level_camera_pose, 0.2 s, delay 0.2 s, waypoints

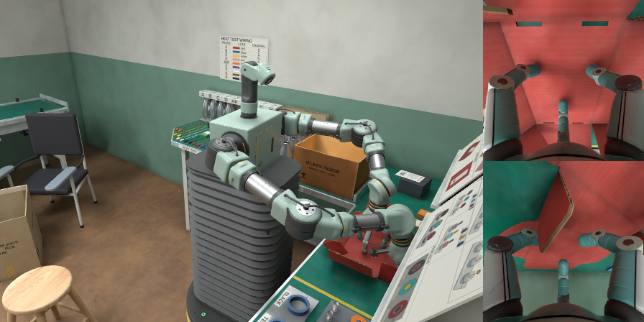R 545 762 828, 36 93 12, 55 -31 78, 48, tips 0 -32 133, 28 16 133, -28 16 133. L 485 784 995, -1 100 0, 99 1 -13, 80, tips 0 48 147, 42 -24 146, -41 -24 146. Base. Camera 801, 1 41 91, 100 -1 0
R636691457536593512555469578048t500500500i500500500m500500500 L621696499499600500599501487080t500500500i500500500m500500500 B500500500

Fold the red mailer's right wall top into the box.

R629682463534593513555469578047t500501500i499500499 L621700499500600500599500486085i499500502m493501501
